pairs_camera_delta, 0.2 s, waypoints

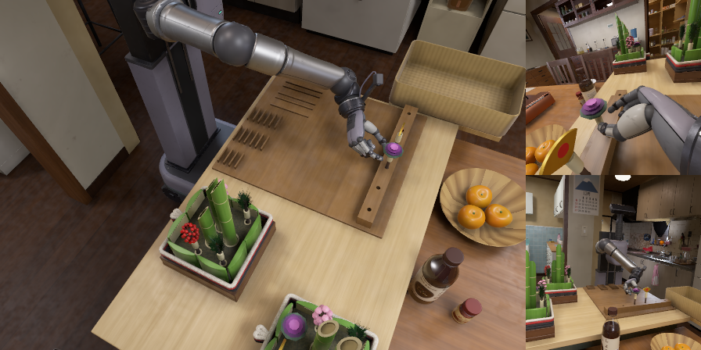R 284 -55 944, 76 64 10, -53 71 -46, 13, tips 13 22 104, 13 57 105, 5 37 62, -8 34 55. Base. Camera 851, -4 -56 -83

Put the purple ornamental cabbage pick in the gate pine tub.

position x=+16 y=+8 z=-4 rotation rx=+0.6 ry=+0.1 rz=-0.2 grip=-1 thumb thumb_x=+0 thumb_y=+0 thumb_z=+0 index index_x=+0 index_y=+0 index_z=+0 middle middle_x=+0 middle_y=+0 middle_z=+0 ring ring_x=+0 ring_y=+0 ring_z=+0 | base forward=+0 left=+0 turn_left=+0.0
